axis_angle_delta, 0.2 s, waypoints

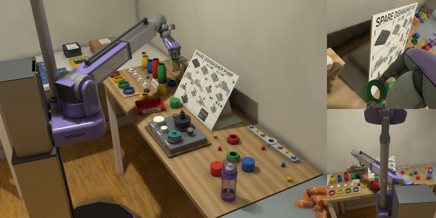R 634 381 1050, 4 3 -100, 35 -94 -2, 16, tips 15 20 122, 15 70 123, 7 32 72, -8 28 66, -17 31 57. Base. Camera 44 -1498 1856, 22 84 -50, 96 -28 -5

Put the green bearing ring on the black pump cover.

position: 0.3 -1.2 6.7; rotation: 0.26 -0.31 -0.91 3.3; gripper: 0.2; thumb: 0.0 1.1 -0.2; index: 0.1 -1.1 -0.2; middle: 0.0 0.1 -0.2; ring: 0.0 0.0 -0.3; little: 0.0 0.0 -0.1
base: 0.0 0.0 0.0
